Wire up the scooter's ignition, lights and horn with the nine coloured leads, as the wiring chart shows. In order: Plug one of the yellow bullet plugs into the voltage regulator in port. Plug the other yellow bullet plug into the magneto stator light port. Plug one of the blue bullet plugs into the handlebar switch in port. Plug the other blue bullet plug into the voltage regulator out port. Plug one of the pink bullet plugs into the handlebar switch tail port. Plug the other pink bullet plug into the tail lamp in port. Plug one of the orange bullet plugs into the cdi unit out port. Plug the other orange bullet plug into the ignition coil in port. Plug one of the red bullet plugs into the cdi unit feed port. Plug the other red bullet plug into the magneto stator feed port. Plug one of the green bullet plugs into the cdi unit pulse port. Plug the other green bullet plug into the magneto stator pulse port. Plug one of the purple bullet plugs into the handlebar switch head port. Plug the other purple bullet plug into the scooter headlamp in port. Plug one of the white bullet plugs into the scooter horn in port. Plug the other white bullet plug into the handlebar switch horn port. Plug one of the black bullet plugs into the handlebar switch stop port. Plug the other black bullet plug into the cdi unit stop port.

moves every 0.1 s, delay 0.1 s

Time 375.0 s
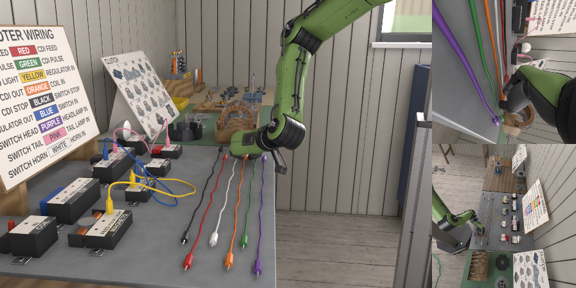C517 R519589517512556582402494519001t513537622i516561624m507543572r490540564e553509521

R500493500501499501500t503507498i502490497m500500497r500500497
R501487500502498502500t501506498i501493498m500500497r500500497
R501482499503497503500t500503499i500498500m500500497r500501497
R501477500504497503500t500501500i500499500m500500497
R501475500505497504500
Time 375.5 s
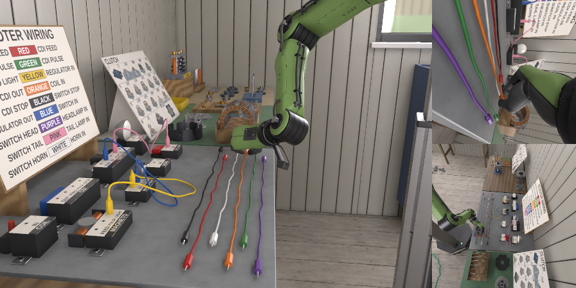C517 R519584517509555583402491516000t515536623i516560624m507544567r490541559e551505522

R501483500503498503500t500502499i500496499m500501499r500501499
Rt500503499
R500499500
hold
R499499499501499500500
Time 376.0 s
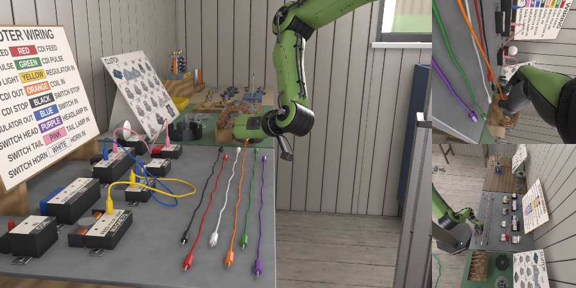C517 R519577517504552586402486513001t514536623i516559624m507544565r490542557e548501523

R491493493502496500500
R481487487503493500500
R473482480503490501500
R468479476504488502500
R465477473504489503500
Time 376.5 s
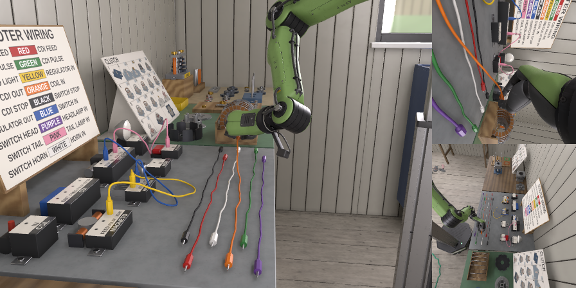C517 R511572512496549587401486503001t514536623i516559624m507544565r490542557e542497519

R464477472503490505500
R463477472502492507500
R463477472500494508500
R464477471498496509500
R464476471497498510500
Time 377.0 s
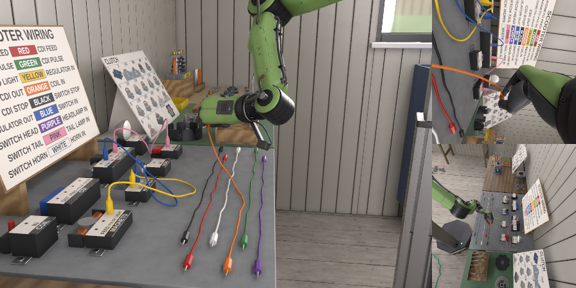C517 R491560497477544587404476486001t514536623i516559624m507544565r490542557e531490509

R465476472495500510500
R466476473493500510500t500504499
R470478476492501510500
R474480479492501508500
R479484483493501507500t500504499i501496499
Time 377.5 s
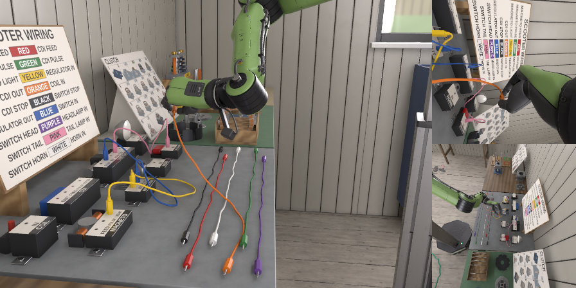C517 R473548482469548582410458490001t514536623i516559624m507544565r490542557e525489501

R484487487494500505500t500503499i501497499
R491492492496500503500
hold
hold
hold
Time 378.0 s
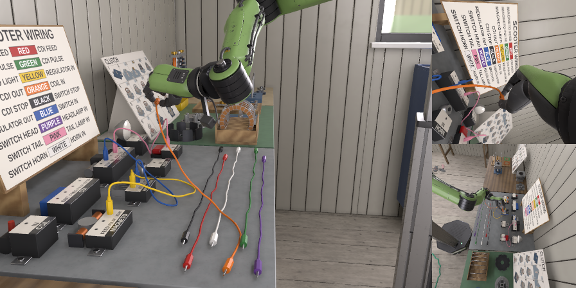C517 R466543476466553578413451495001t514536623i516559624m507545565r490542557e523488499

R500502500
R500509500e500508500
R500517500e500517500
R500523499e500522500
R500522499e500522500
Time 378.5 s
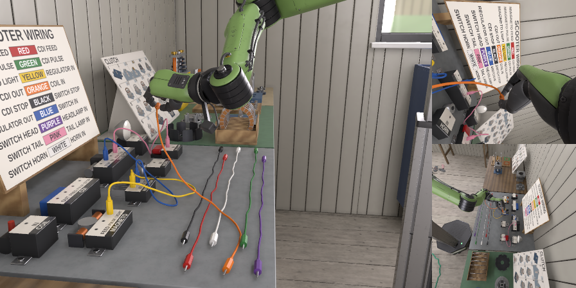C517 R466546476466553578413451495001t514536623i516559624m507545565r490542557e524492499

R500518499e500519500
R500509499e500510500
R501502500
hold
hold
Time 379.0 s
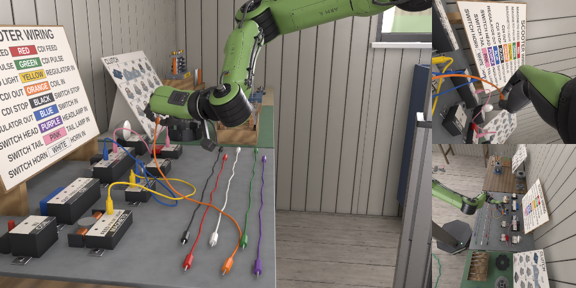C517 R465554476466553578413451495001t514536623i516559624m507545565r490542557e523499499

hold
R494498494496500502500
R487495488491501504500
R483494483487502505500
R481494481484502506500t501504499
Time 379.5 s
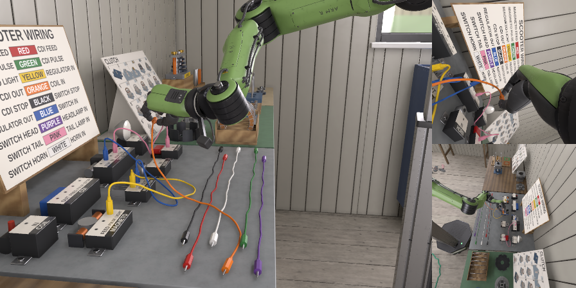C517 R463553473465557575414449499001t514536623i516559624m507545565r490542557e523500498

R479494481483502506500t501506499i500495499m500500499
R479494481482502506500t501507498i500494499r500501499
R481495481482502506500t502508498i501492498m500500498
R482497481482502505500t502509497i502491497
R482499482482502505500t502511496i502489496r500500499
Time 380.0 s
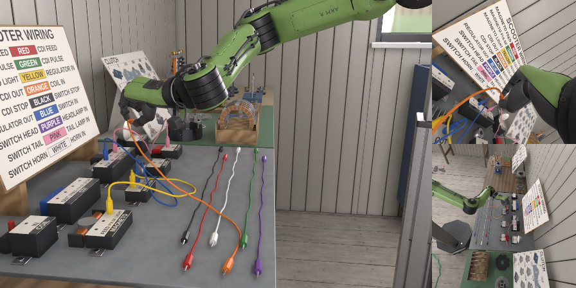C517 R452551463462574555420443520000t514537623i516559625m507545564r490543557e523505494

R483500482482503505500
R484501482482503504500t501512496
R485502482482503504500
R485503483482504504500
R486503483482504504500
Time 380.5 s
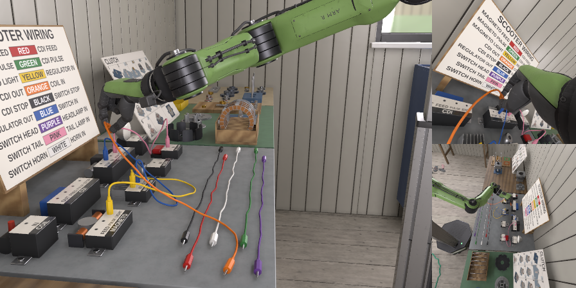C517 R443551452458586530426449543000t513537623i516559625m507545563r490543556e523512488

R486504483482505503500
R486505483482505503500
R487506482482505503500
R487506482482506502500
R487506482482506502500t502509497i501491497
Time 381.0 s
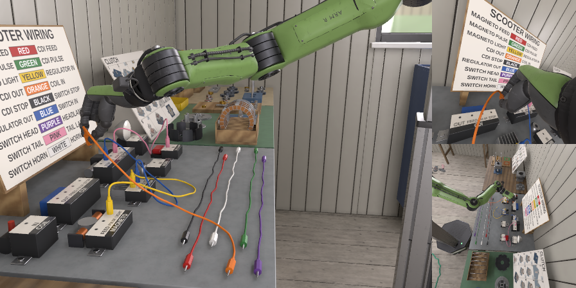C517 R435554442455589504433463565000t513537623i516559625m507545563r490543556e524519479

R487506482483506502500t502510497i501490497
R487507483483507501500t503511496i502489496
R487508483483507501500t502509497i501491497
R489509483484507501500t503511497i502489497
R491511484486506500500t502511496
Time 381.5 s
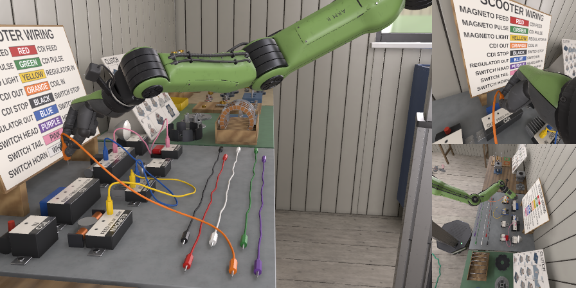C517 R428558431453586481443486581000t514537623i516559625m507545563r490543556e523522466

R494517489490502500500t502507498i501493498
R497523494494499500500t501503499i500496499
R499522499497498500500m500500501r500500501
R500517501499498500500
R500509501t501505499m499500502r500499502
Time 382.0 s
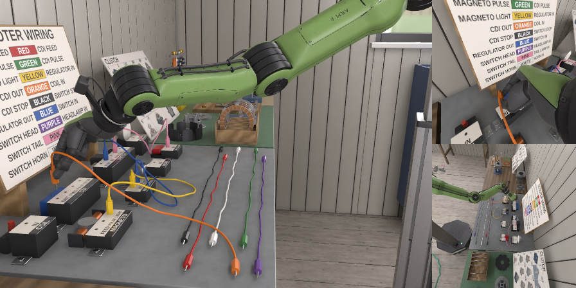C517 R425567426453582469445500584001t514536623i516559625m507545563r490543556e524524459

hold
R500500499
hold
R501500500t501506498i500494498
hold
